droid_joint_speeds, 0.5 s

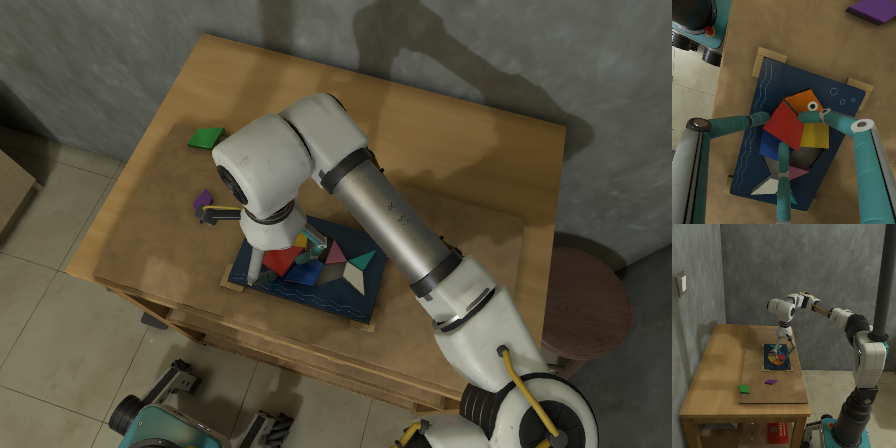R joints 103 46 -79 113 -85 100 -109, 475 -123 51, 0 1 -100, 100 -6 0, 43, tips 0 -28 199, 24 14 199, -24 13 199. Torso joints 198. Base. Camera 292 -288 734, 37 15 -92, 44 -90 3

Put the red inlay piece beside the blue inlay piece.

[-0.02, 0.01, 0.00, 0.01, -0.01, -0.02, 0.01, 0.84, 0.000, 0.000, 0.000, 0.000, 0.000, 0.000, 0.000, 0.000, 0.000, 0.000, 0.000, 0.000, 0.000]
